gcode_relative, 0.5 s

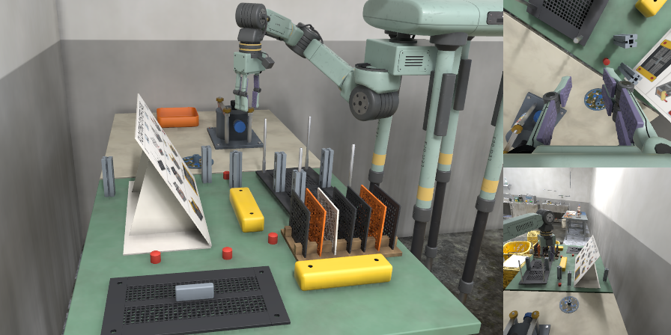R 603 -42 230, 1 -1 -100, 82 57 0, 45. Base. Camera 876 1318 549, -19 -92 -35, -98 20 2

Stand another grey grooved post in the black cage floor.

M100 (base) 8.3 -48.3 0.0
